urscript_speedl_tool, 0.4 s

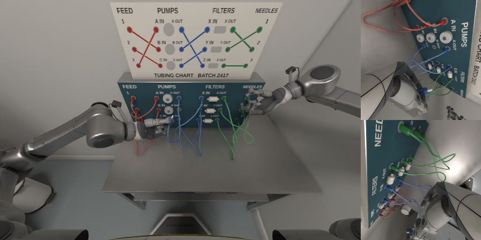R 258 303 405, -100 0 9, 0 100 0, 17, tips 16 27 122, 18 74 124, 7 47 80, -11 44 71. L -34 350 324, 97 -9 22, 2 -89 -45, 2, tips 18 -38 121, 18 -64 124, 7 -49 68, -11 -47 60. Base. Head 0 46. Camera 684, 0 72 69, 100 0 0

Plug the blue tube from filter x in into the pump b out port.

speedl(in_tool([0.000, 0.000, 0.000, 0.00, 0.00, 0.00]), a=5) # right
rq_move(212) # right
set_thumb([0.000, 0.000, 0.000]) # right
set_index([0.000, 0.000, 0.000]) # right
set_middle([0.000, 0.000, 0.000]) # right
set_ring([0.000, 0.000, 0.000]) # right
speedl(in_tool([0.000, 0.000, 0.000, 0.00, 0.00, 0.00]), a=5) # left
rq_move(255) # left
set_thumb([0.000, 0.000, 0.000]) # left
set_index([0.000, 0.000, 0.000]) # left
set_middle([0.000, 0.000, 0.000]) # left
set_ring([0.000, 0.000, 0.000]) # left
set_base([0.000, 0.000, 0.000])
set_head([0.00, 0.00])
